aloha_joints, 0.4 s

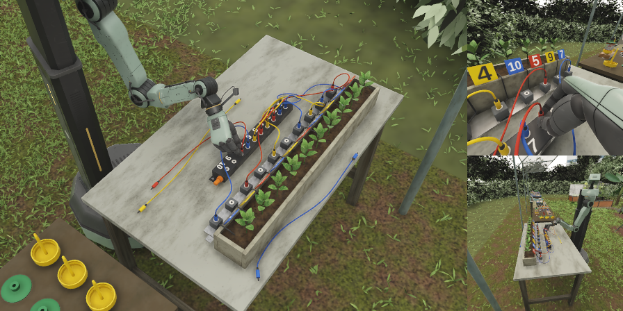R joints 62 15 110 -25 -82 72, 306 -577 863, 39 -36 -85, -65 -76 2, 0, tips 20 44 148, 22 71 151, 9 54 76, -13 51 67. Torso joints 552. Base. Camera -380 -1541 2270, 36 52 -77, 83 -56 0
[1.090, 0.253, 1.923, -0.432, -1.438, 1.262, 0.00, 0.020, 0.044, 0.148, 0.022, 0.071, 0.151, 0.009, 0.054, 0.076, -0.013, 0.051, 0.067, 0.552, 0.000, 0.000, 0.000]

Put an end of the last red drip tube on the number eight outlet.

[1.090, 0.253, 1.922, -0.432, -1.437, 1.263, 0.03, 0.021, 0.042, 0.148, 0.022, 0.074, 0.151, 0.009, 0.054, 0.076, -0.013, 0.051, 0.067, 0.552, 0.000, 0.000, 0.000]
